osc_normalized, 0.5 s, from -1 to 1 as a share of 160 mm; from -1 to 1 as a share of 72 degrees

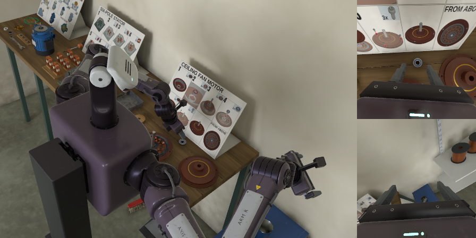R 465 -461 426, 81 -9 -57, -34 -88 -33, 110. L 547 154 82, 46 -6 -89, -15 -99 0, 56. Base. Camera -364 -667 1266, 55 50 -67, 73 -68 9

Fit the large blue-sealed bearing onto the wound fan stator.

[-0.002, 0.002, 0.001, 0.000, 0.000, 0.000, -1.00, 0.110, -0.043, -0.054, 0.001, 0.019, -0.011, -0.01, 0.000, 0.000, 0.000]
